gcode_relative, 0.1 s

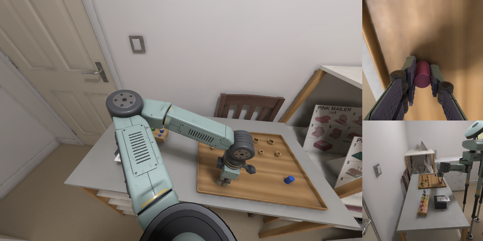R 485 -143 32, 0 0 -100, 99 -16 0, 19. Base. Camera 239 11 581, 73 10 -67, 13 -99 0

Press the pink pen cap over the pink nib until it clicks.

G91 G1 X1.6 Y3.2 Z13.0 A0.0 B0.0 C0.0 S9.9
